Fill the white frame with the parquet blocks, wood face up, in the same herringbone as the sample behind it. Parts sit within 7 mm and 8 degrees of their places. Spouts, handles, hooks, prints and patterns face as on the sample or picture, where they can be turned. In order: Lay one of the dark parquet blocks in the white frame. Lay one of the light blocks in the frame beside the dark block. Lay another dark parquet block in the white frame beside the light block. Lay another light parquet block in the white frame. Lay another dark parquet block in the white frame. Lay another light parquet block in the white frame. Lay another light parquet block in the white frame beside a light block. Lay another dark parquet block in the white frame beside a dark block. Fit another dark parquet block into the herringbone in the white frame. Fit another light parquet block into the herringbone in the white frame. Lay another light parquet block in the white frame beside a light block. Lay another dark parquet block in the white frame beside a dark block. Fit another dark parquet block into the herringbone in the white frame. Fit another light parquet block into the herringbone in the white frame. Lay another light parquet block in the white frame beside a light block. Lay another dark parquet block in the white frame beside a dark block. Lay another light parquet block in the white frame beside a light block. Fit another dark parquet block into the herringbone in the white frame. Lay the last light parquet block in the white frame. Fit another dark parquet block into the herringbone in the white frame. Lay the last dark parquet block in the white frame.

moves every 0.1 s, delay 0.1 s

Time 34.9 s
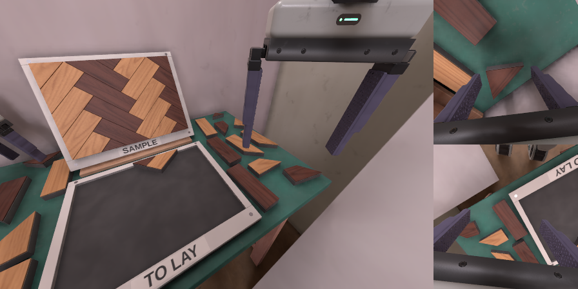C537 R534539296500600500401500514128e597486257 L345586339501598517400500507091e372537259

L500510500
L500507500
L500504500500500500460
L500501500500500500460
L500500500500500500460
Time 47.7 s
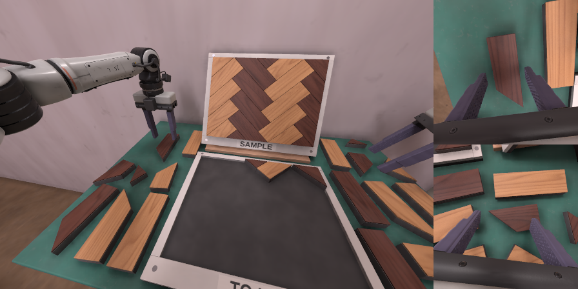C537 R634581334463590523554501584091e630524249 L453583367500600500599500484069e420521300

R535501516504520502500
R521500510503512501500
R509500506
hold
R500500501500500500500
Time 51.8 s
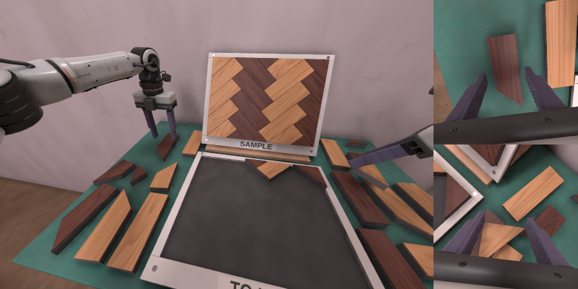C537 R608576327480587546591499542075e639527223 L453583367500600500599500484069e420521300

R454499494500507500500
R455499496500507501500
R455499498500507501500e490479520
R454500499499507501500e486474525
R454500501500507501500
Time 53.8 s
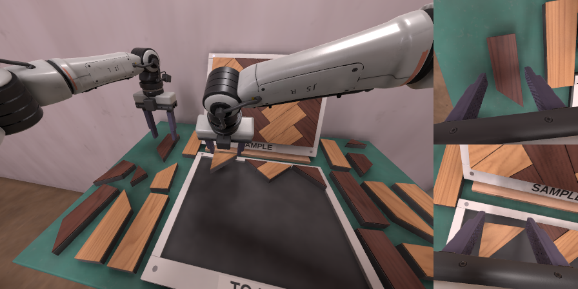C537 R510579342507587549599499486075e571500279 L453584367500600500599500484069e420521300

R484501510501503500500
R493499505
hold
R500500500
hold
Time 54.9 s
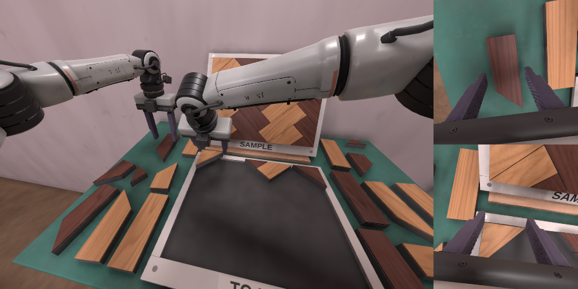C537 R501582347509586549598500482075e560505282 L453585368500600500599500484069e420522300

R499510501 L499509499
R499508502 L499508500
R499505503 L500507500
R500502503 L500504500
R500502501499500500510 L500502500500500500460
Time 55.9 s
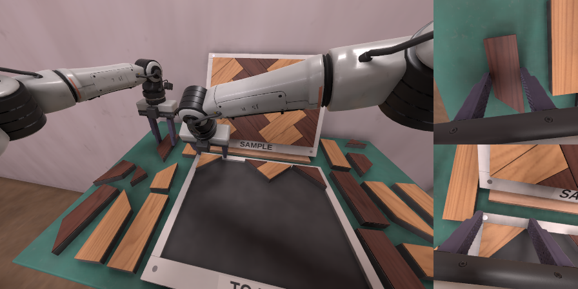C537 R500588349509587549598500482083e558508283 L453590367500600500599500484053e419524301

R500491500 L500491500500500500490
R500486500 L500484500
R500483500500500500482 L501480500
R505487497 L503480496500504500500
R514494493 L506484490500509500500
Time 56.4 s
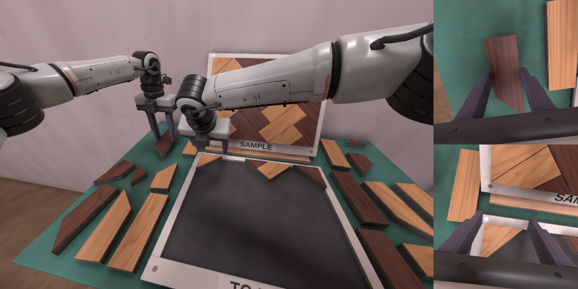C537 R500582349509587549598500482083e559506282 L453584367500600500599500484053e420521300

R528497487499501500500 L513489480500518500500
R542497480498501500500e539485489 L521493471500527500500
R552497476497501500500e548485484 L527495466500532500500
R556497475497501501500e553489480 L530495464499535500500
R558498475497502500500 L533496465499537500500e500494498
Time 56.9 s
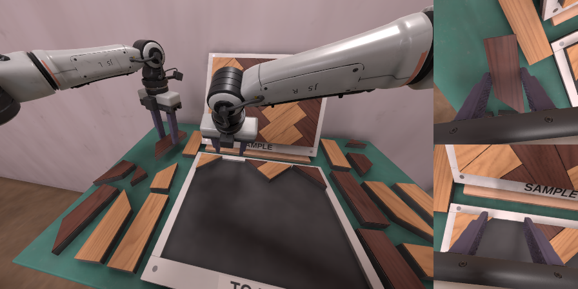C537 R518579340509588547598500481065e577499277 L462579355499600501584501447053e414517297

R559498476497502500500 L536497467499537499500e505494500
R560498477497502500500 L539498470499536499500
R561498479 L540499473499536500500
R561498482497501500500 L542500476499537500500
R562500483497502500500e545514461 L544500479500537500500
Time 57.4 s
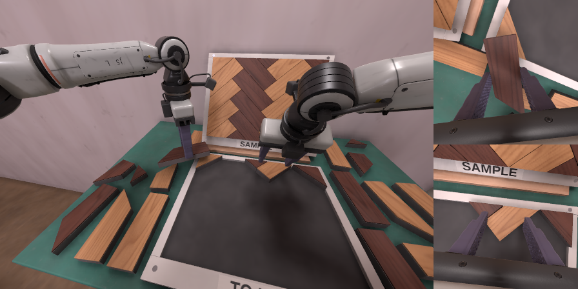C537 R551578327509589544598501478065e607499261 L482577338500600500529500404053e419515298

R562501486497502500500e540517460 L545501482500536500500
R562500490497501500500e536522461 L546502485500536500500
R563501496497501500500 L546504489500537499500
R563502502498502499500e525531473 L547504492500537499500
R560504511498502499500e516526484 L545504495500535500500
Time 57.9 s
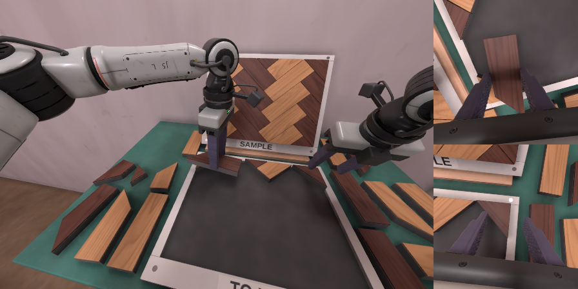C537 R585578321508592539597501477065e630510239 L508578328500600500458500409053e437516303

R557505522497502500500e506513497 L542504497500532500500
R547505537e496502514 L532504499500524499500
R535505549498501500500e486496533 L520502501500515499500
R521504554e479495544 L509501501500508499500
R509504555499501499500e473497548
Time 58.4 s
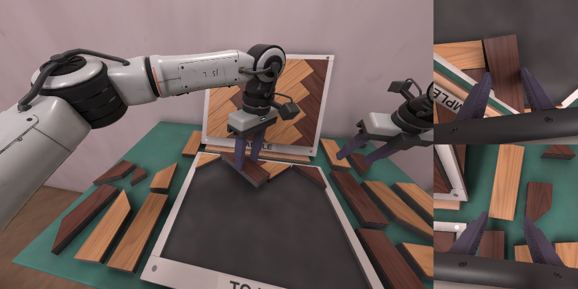C537 R614581336509594534597501474065e631517242 L527580327500600500419500442053e456519303

R502503543e475499540
R498501529500501500500
R497500515
hold
R499499501
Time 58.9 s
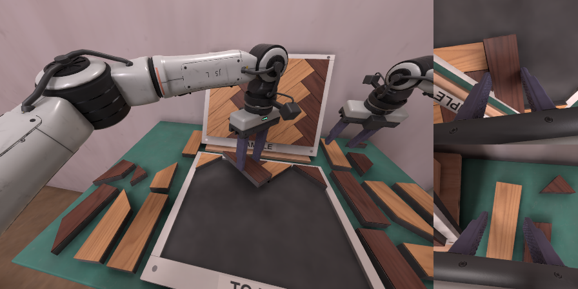C537 R617582355509594532596500472065e620517259 L528580327500600500417500444053e457519303

hold
hold
R500503500 L500502501
R500505500 L501506503
R500508500 L501509503
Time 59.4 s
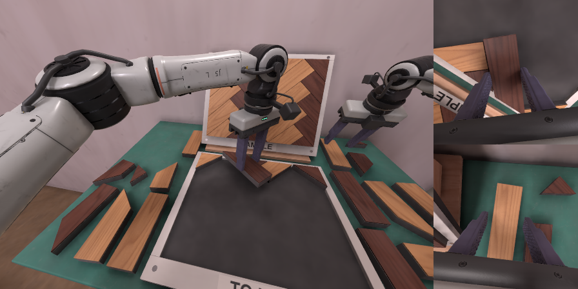C537 R616582356509594533596500472065e621517259 L528580327500600500417500444053e457520303

R500509501 L500509502
R500510501 L500509501
R500509500 L501509502
R501508500 L501507503
R501507500 L501504503
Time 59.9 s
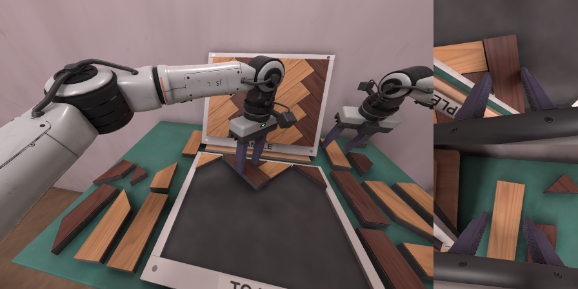C537 R616587356509594532596500472065e621518260 L528585328500600500417500444053e457522303

R500504500 L501502502
R500502500501500500460 L501501501500500501510
R500500500501500500460 L500500500500500501508
R500500500500500500460
hold
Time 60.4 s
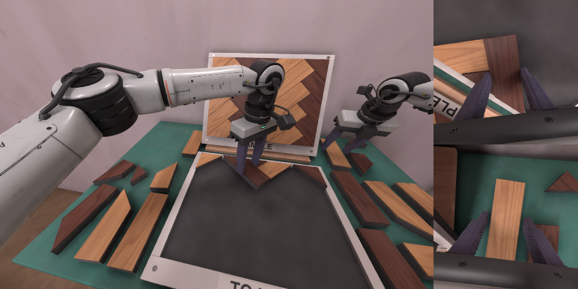C537 R617589356509594533596500472065e622519260 L529587329500600500417499444053e459523303

R499500500500500500490
R499500500500500500490
R500500500500500500490
R500496500 L500496500
R500491500 L500491500
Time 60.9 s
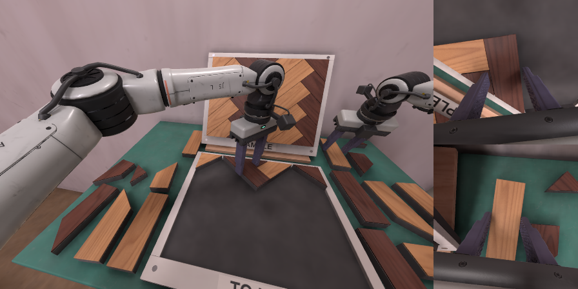C537 R616589356509594533596500472053e621519260 L529586329499600500417499444061e459523303

R500484500 L495489497500501499500
R499479499 L487489494500503500508
R498479494500501500500 L474490488500506500500
R497483487500503499500 L461493481500509500500
R493488472500507499500 L452495478500511500500e447493499
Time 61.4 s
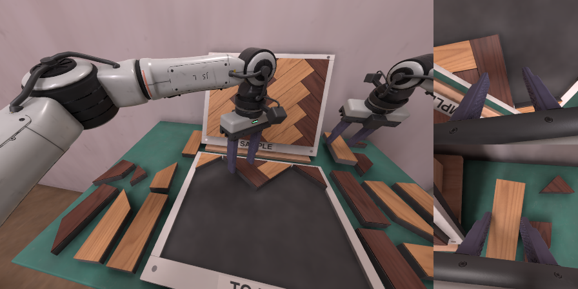C537 R616580354510594533596500471053e621516258 L520581325500600500414500450067e451520303

R487492459500511500500 L448496475500512500500
R480494452499513501500 L446496473499512501500
R472495451499513501500 L446497474499512501500
R464497455499514500500e501487485 L446499475499513501500
R457499461499514500500 L445500474499513501500
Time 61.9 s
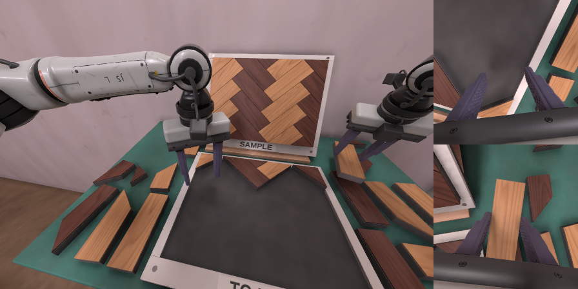C537 R605576331517594531587500451053e628512244 L492579311501600501404501471069e420519300

R451500468499514500500 L446501474499512501500
R448501475499515501500 L446503474499512501500e449509469
R445503482499515501500 L446505475499513501500e451511464
R443504488499514500500 L446506475499513501500e453515459
R445506494499513500500 L448507475499512501500
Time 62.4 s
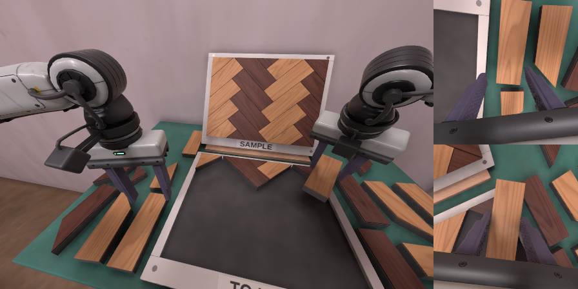C537 R577577316525594524570500429053e619502250 L462581297501600501400501494069e391524284

R449506498500512501500 L453507477499511501500
R462504500500509501500 L464505483499508501500
R476503500500506501500 L477502489499505501500
R488502501 L489501494
hold
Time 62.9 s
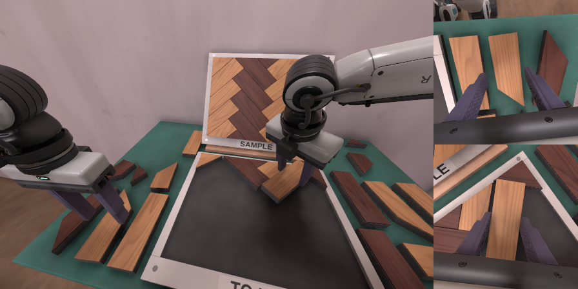C537 R556579315529594519556499417053e599496265 L442583288500600500400500510069e374533262

hold
hold
R500503502e498498500 L499503500
R500506503 L499505500500501500500
R501508502 L500508500
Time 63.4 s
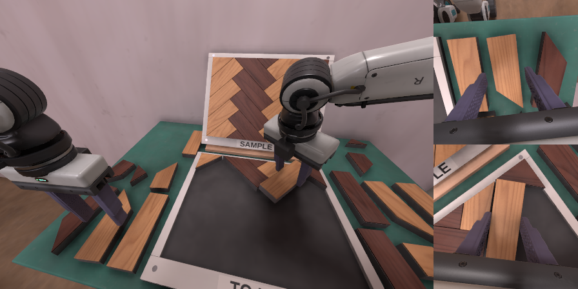C537 R555580316528594519557500418053e598496266 L442584288500600500400500510069e374533262

R500509501 L500509500
R500509502 L500509500
R500508503 L500509500
R500506503 L500508500
R499503503 L500506500
